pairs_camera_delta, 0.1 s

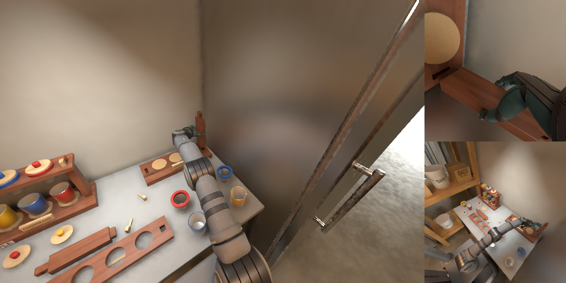R -73 -56 960, 76 2 65, -54 -52 66, 54, tips 13 9 104, 20 75 107, 5 75 105. Base. Camera 711, 0 -78 -62

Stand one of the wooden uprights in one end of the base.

position x=+4 y=+0 z=+1 rotation rx=-0.5 ry=-0.9 rz=+1.2 grip=-15 thumb thumb_x=+1 thumb_y=+33 thumb_z=-8 index index_x=-1 index_y=-12 index_z=+0 middle middle_x=-1 middle_y=-22 middle_z=-4 | base forward=+0 left=+0 turn_left=+0.0
